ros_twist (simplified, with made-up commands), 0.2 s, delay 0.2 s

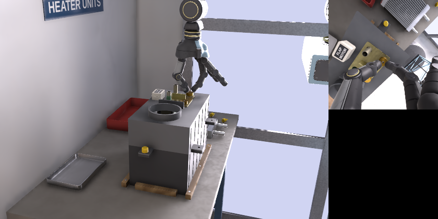R 551 23 283, 0 -1 -100, -80 -59 0, 8, tips 0 -16 176, 30 125 157, 0 14 177, -30 125 157. Base. Camera 276 1221 651, 28 -89 -35, -95 -30 2

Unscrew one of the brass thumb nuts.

twist: {linear: {x: -0.002, y: -0.002, z: -0.003}, angular: {x: 0.00, y: 0.03, z: 2.23}}
gripper: {position: 0.008}
thumb: {thumb_x: 0.000, thumb_y: 0.000, thumb_z: 0.000}
index: {index_x: 0.000, index_y: 0.000, index_z: 0.000}
middle: {middle_x: 0.000, middle_y: 0.000, middle_z: 0.000}
ring: {ring_x: 0.000, ring_y: 0.000, ring_z: 0.000}
cmd_vel: {linear: {x: 0.000, y: 0.000}, angular: {z: 0.00}}
